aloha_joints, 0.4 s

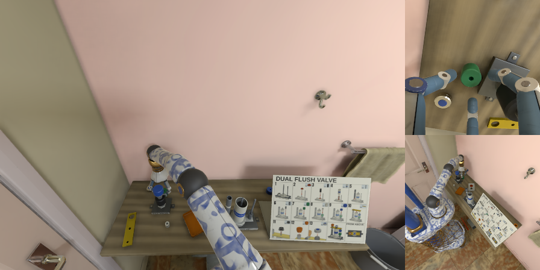R joints -31 67 11 44 -10 72 -132, 571 362 58, -5 -2 -100, -98 17 4, 57, tips 0 -37 147, 31 18 147, -32 18 147. Torso joints 531. Base. Camera 29 150 775, 83 -1 -55, -2 -100 0
[-0.545, 1.174, 0.185, 0.767, -0.168, 1.265, -2.298, 0.40, 0.000, -0.037, 0.147, 0.031, 0.018, 0.147, -0.032, 0.018, 0.147, 0.531, 0.000, 0.000, 0.000]

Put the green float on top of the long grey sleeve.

[-0.545, 1.215, 0.184, 0.768, -0.174, 1.222, -2.296, 0.40, 0.000, -0.037, 0.147, 0.031, 0.018, 0.147, -0.032, 0.018, 0.147, 0.531, 0.000, 0.000, 0.000]
